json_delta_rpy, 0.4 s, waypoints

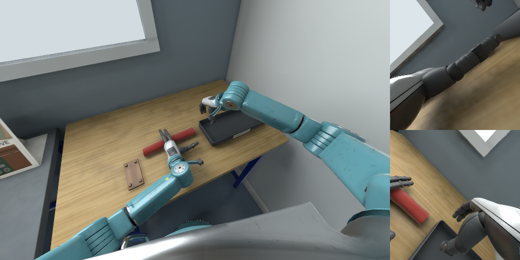R 544 -160 952, 5 1 -100, 95 30 5, 63, tips 15 8 124, 21 86 125, 4 86 125. L 489 25 815, 47 7 -88, -82 -33 -47, 96, tips 123 -15 39, 27 -144 97, 4 -154 101. Base. Head -12 52. Camera 125 -15 1409, 61 -12 -78, -20 -98 0

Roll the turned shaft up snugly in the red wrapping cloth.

{"right": {"position": {"x": 0.0, "y": 0.1, "z": 0.0}, "rotation": {"roll": 0.5, "pitch": -0.1, "yaw": 0.0}, "thumb": {"thumb_x": -0.3, "thumb_y": -0.8, "thumb_z": 0.3}, "index": {"index_x": 0.0, "index_y": 0.6, "index_z": 0.0}, "middle": {"middle_x": -0.1, "middle_y": 0.2, "middle_z": 0.1}}, "left": {"position": {"x": 51.8, "y": 17.4, "z": 3.0}, "rotation": {"roll": -0.2, "pitch": 0.0, "yaw": 0.0}, "thumb": {"thumb_x": 0.3, "thumb_y": -0.3, "thumb_z": 0.6}, "index": {"index_x": -0.2, "index_y": 0.6, "index_z": 0.4}, "middle": {"middle_x": -0.3, "middle_y": 1.1, "middle_z": 0.9}}, "base": {"forward": -0.1, "left": 0.1, "turn_left": 0.0}}
